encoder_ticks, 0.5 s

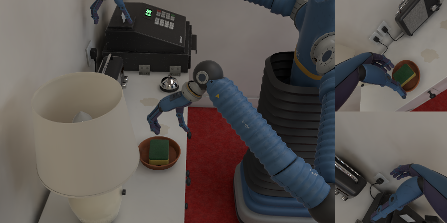R joints 110 21 -78 81 -115 88 -122, 878 10 287, 0 0 -100, 100 0 0, 116, tips 15 -27 139, 23 111 142, 6 111 142, -11 111 137. L joints 39 68 -6 124 63 -91 34, 615 478 131, 0 0 -100, -100 0 0, 77, tips 15 5 142, 23 -88 142, 6 -88 142, -10 -88 137. Torso joints 226. Camera 574 1400 905, 5 -79 -61, -100 -6 0
3299,2284,1162,2973,745,3053,663,116,15,-27,139,23,111,142,6,111,142,-11,111,137,2487,2817,1980,3463,2769,1010,2430,77,15,5,142,23,-88,142,6,-88,142,-10,-88,137,226

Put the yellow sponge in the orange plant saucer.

3299,2283,1162,2972,745,3052,663,116,15,-27,139,23,111,142,6,111,142,-11,111,137,2483,2826,1992,3472,2784,1003,2436,77,15,5,142,23,-88,142,6,-88,142,-11,-89,137,225
